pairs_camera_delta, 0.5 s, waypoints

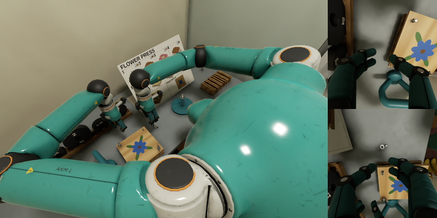R -68 41 712, 7 62 78, 63 58 -52, 25, tips 0 -21 145, 12 20 147, -12 20 147. L -205 82 694, 7 63 78, 78 46 -44, 25, tips 0 22 145, 12 -20 147, -12 -21 146. Base. Camera 1483, -7 -62 -78

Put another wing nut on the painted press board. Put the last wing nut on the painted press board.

R: position x=+86 y=-70 z=+14 rotation rx=+0.1 ry=+0.6 rz=+0.7 grip=+1 thumb thumb_x=+0 thumb_y=+0 thumb_z=-1 index index_x=+0 index_y=+0 index_z=-1 middle middle_x=+0 middle_y=+0 middle_z=+0 | L: position x=+92 y=-35 z=+12 rotation rx=+2.5 ry=+21.3 rz=+26.5 grip=+1 thumb thumb_x=+0 thumb_y=-1 thumb_z=-1 index index_x=+0 index_y=+0 index_z=-1 middle middle_x=+0 middle_y=+0 middle_z=+0 | base forward=-1 left=+0 turn_left=+0.0
